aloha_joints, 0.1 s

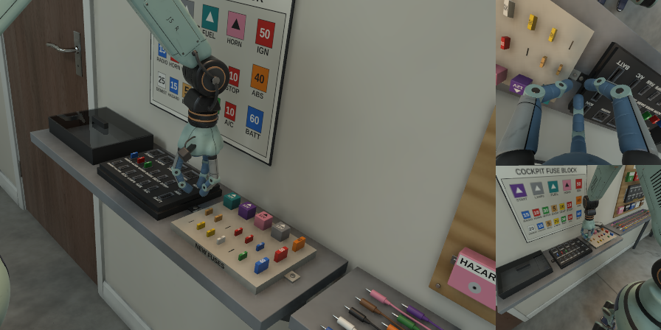R joints 28 28 106 6 39 -106, 416 -224 69, 0 1 -100, 27 96 1, 21, tips 0 -19 146, 17 10 146, -16 9 147. Torso joints 284. Base. Camera -297 -698 552, 80 40 -44, 49 -86 11
[0.482, 0.497, 1.848, 0.104, 0.685, -1.856, 0.15, 0.000, -0.019, 0.146, 0.017, 0.010, 0.146, -0.016, 0.009, 0.147, 0.284, 0.000, 0.000, 0.000]

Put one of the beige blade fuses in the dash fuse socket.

[0.539, 0.522, 1.824, 0.103, 0.687, -1.912, 0.15, 0.000, -0.019, 0.147, 0.016, 0.010, 0.146, -0.015, 0.009, 0.146, 0.284, 0.000, 0.000, 0.000]
